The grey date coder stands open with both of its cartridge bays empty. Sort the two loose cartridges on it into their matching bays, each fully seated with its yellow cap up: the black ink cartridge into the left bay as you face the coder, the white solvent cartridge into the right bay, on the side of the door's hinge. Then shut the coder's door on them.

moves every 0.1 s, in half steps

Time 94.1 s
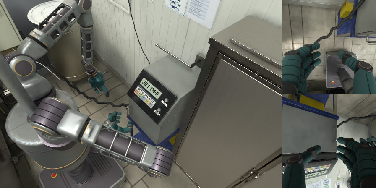C550 R470803440536550579409500542066t500452732i537545735m500546735r463546735e521700325 L422820524522597505566489425071t500551732i537452735m500452735r463452735e410624525

done
